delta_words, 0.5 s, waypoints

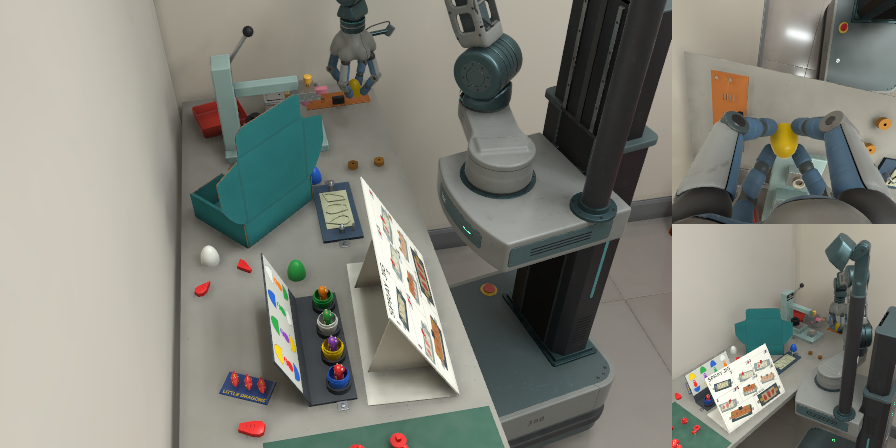R 5 924 1533, -1 100 1, -41 0 -91, 31, tips 0 -25 157, 26 0 157, 0 26 157, -25 0 157. Base. Camera 1026, -3 67 74, 100 4 0

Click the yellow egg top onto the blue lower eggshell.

R right 28 up 93 near 114 ccw 11 tipright 1 close 15t500511495i482500492m500483492r516500493
